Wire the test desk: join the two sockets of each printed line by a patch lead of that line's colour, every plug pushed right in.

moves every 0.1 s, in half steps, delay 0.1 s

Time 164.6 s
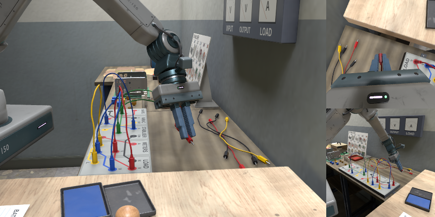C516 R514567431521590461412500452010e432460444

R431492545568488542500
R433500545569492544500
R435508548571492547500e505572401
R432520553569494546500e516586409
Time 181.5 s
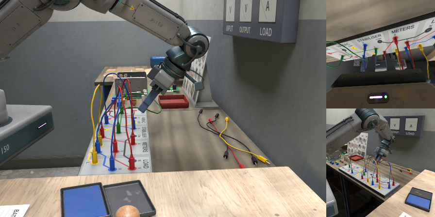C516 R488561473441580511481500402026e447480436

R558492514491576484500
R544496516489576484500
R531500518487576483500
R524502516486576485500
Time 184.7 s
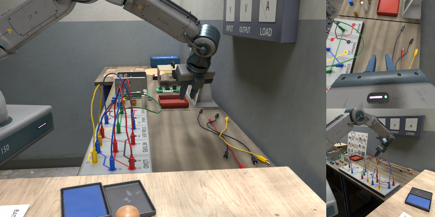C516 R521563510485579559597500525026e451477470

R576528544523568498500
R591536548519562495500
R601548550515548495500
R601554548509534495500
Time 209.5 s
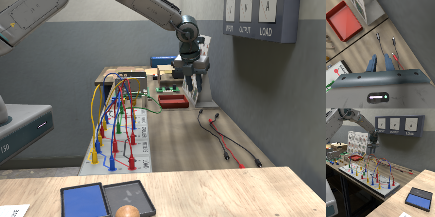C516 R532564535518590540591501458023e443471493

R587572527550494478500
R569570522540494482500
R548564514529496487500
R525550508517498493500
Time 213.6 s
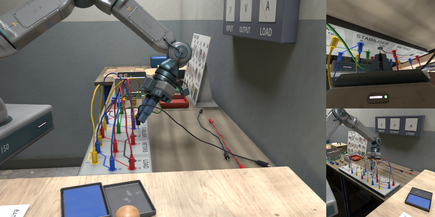C516 R481573476447577465556500417010e441476506

R489510494
hold
hold
R500500500
R500500500500500500504
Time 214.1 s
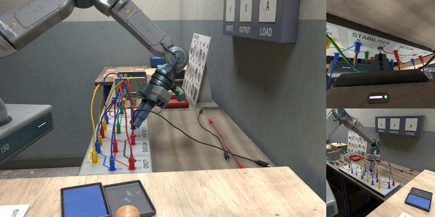C516 R479575475446576464555500417010e441476506

R500504498498500498500
R500508498499500496500
R498510498
R500510498
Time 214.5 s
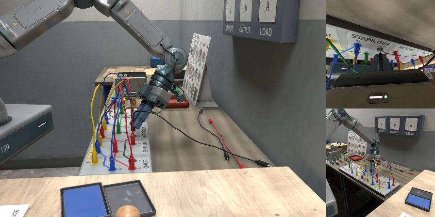C516 R479576474448577464555499417011e441476506

R500510500
R500510500
R498512500
R498514500
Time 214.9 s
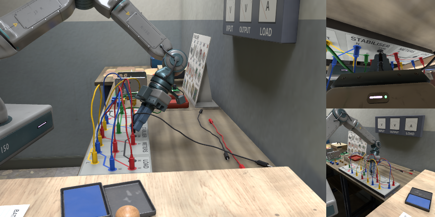C516 R479578474448577464555499417011e442477507

R498518500
R498520498
R498522498
R498524498
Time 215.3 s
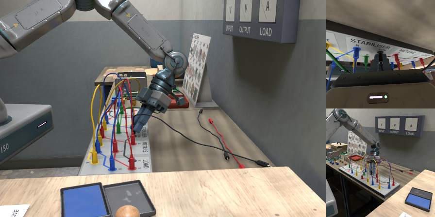C516 R479579474447577464555499417011e443478507

R498528498
R498532498
R498536498
R502502498500500500500
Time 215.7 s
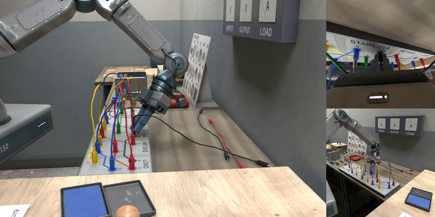C516 R479579475446576463555499417011e443480507

R500500498500500498500
hold
hold
hold
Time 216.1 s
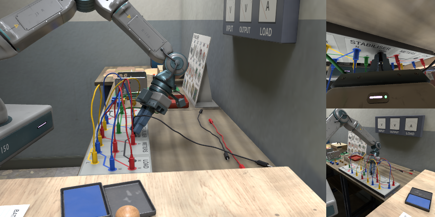C516 R479580474447577464555499416011e443479507

hold
R500506498500498498500
R498514498
R500522498
R500528498
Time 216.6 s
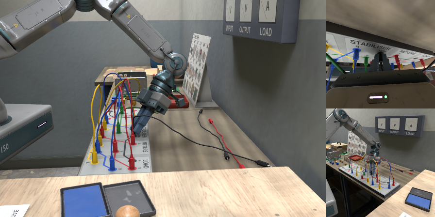C516 R479580474447577463555498417011e443479507

hold
hold
R498530498503500496490
hold
R498532498
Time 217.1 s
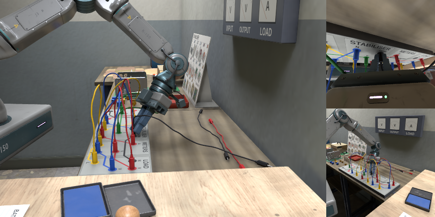C516 R479580474446576463555498417011e443480507

hold
R498532498
hold
R498532498
hold
R498534498
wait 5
R502504498
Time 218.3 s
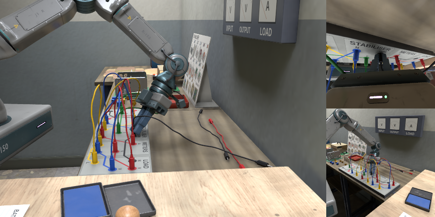C516 R479580474446576463555499417010e444480507

R500506500503500496513
hold
R498504500
hold
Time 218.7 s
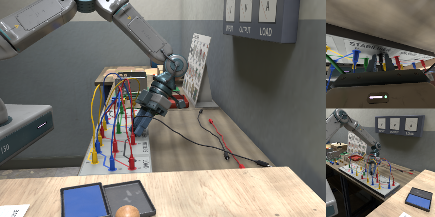C516 R479581474447577464555499416023e443480507

R502500500
R508490503500498500500
R517478507500494500500
R541464509503482496500
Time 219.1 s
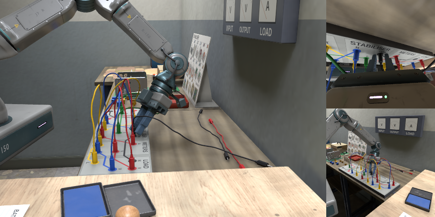C516 R480579475448577464556499417023e443479507

R561456509507466493500
R573460500512448490500
R573472490516434489500
R568484483520426489500
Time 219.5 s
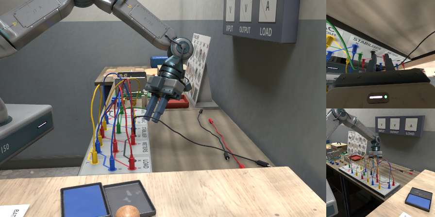C516 R493571476464582456578500437023e441476507

R560492480522424490500
R552498481522426492500
R546500482521426496500
R540500482522426500500
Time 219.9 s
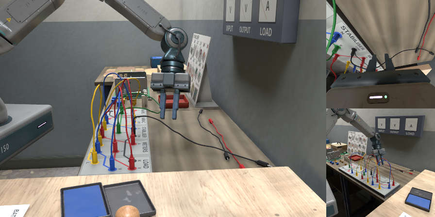C516 R505570472494591458599501487023e437467500

R534500481522428502500
R527500482522430504500
R521500485521430508500
R518498487521430510500
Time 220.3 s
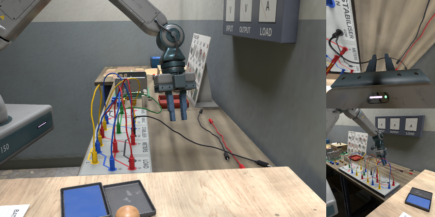C516 R512569468510596475592501539023e436461487

R515498486518430513500
R513498486516430515500
R510498488515430517500
R506496487513428518500
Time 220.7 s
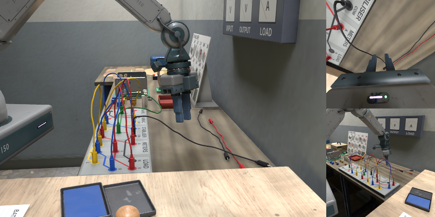C516 R515569466509599492561501579023e437460470

R505496485511426520500
R505498485506426521500
R505498485504426523500
R503496484500426524500
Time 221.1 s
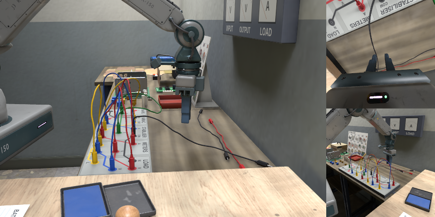C516 R516568462495600500512500599023e442465459

R501496484496426524500
R503496482494426521500
R506496479492426521500
R510498477488424520500
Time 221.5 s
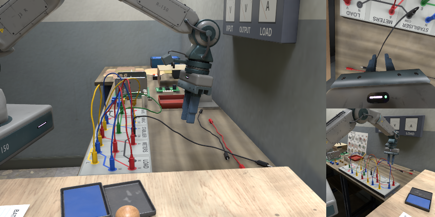C516 R517567459480598491459500591023e448473456

R514500476485424518500e520526512
R523502474481424515500
R530504469479426515500
R542506469478426512500
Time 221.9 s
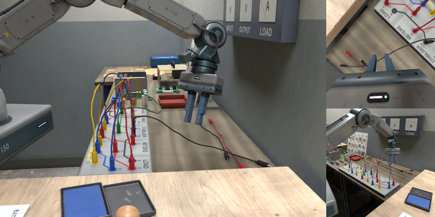C516 R521567453479593468417500555023e452478459

R552510468476426508500
R563514464475426504500
R571518464473426501500
R582520461472428499500
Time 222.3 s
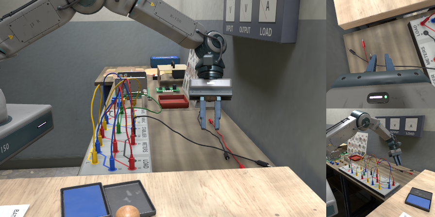C516 R533570446498584446400500504023e455483463

R588524462472430495500
R590530463475432490500
R587534464478436488500
R574538470484448489500
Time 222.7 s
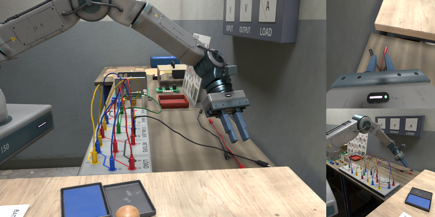C516 R551575438531572438411500455023e457487465

R557540477488460490500e512530488
R535536486493476493500e510526492
R517528493499488496500
R506514499
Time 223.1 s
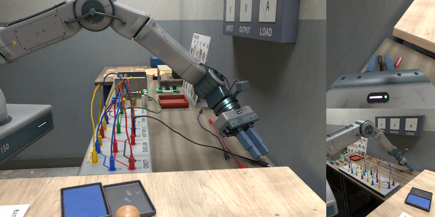C516 R561583434550565442425499434023e460494463

R500504498500498498500
hold
R500500500
hold
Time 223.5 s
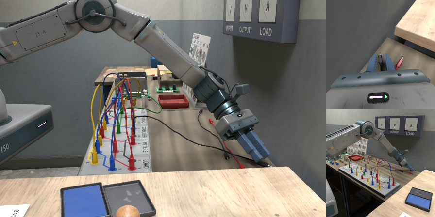C516 R562584434551564443426500433023e460494463

R500504500
R502508500
R502512500
R500514502
R500510500
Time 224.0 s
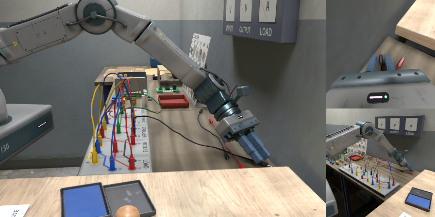C516 R562585434551564443426500433023e461496463

R500508500
hold
R500502500500500500477
R500502500
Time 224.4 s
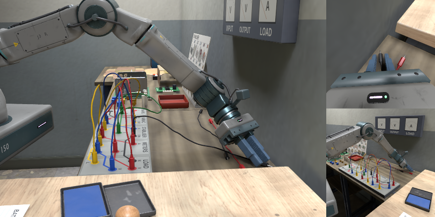C516 R562587434551564443426500433023e461497463

hold
hold
R500500500
R496490499502500502500
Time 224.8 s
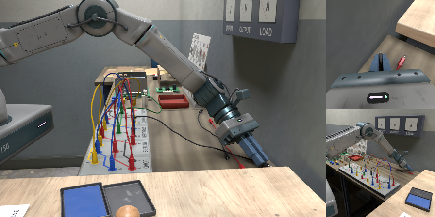C516 R562587434551564443426500433010e461497464

R490476500505500505500
R470454499512498510500
R448442497521496520500
R429434498530494527500
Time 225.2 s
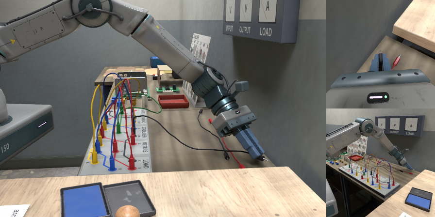C516 R558581434548570448426500432010e459491461

R419434498535492534500
R413434499538490539500
R409434500540488541500
R406432502539484543500
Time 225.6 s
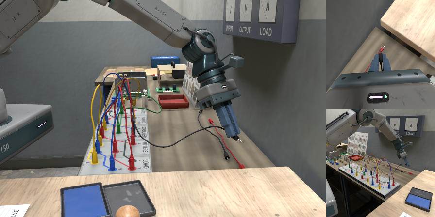C516 R541567434530590470431499428010e447475444

R408428504539482545500e452486427
R408426504537480545500e464496439
R404434502536476549500
R399458497534472551500
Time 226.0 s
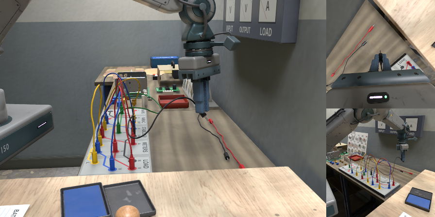C516 R522552434503600498441500419010e436470429

R398492492531470554500
R407536484529470556500
R419568478525470555500
R426588479518472548500
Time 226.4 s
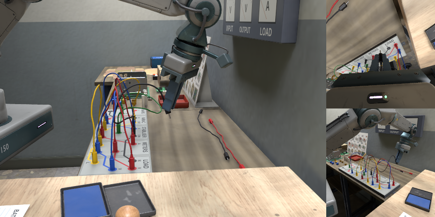C516 R502553432464592515460500408010e436476422

R427590485513476541500
R432578496509484528500
R443560502505490517500
R459538503
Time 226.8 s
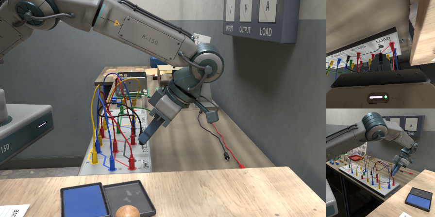C516 R487570430439578516475500403010e441489417

R475522504500498502500
R489510502
hold
R500500500
